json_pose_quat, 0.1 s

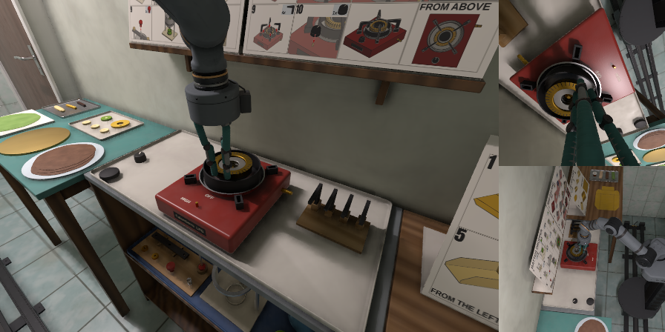R 586 -69 122, 7 0 -100, -98 -18 -7, 23. Base. Camera 250 -372 434, 69 46 -56, 56 -83 0
{"arm": {"position": [0.586, -0.069, 0.122], "rotation": [0.022, -0.767, 0.641, -0.025], "gripper": 0.023}, "base": [0.000, 0.000, 0.000]}

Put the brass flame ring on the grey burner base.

{"arm": {"rotation": [0.023, -0.767, 0.640, -0.025], "gripper": 0.037}}
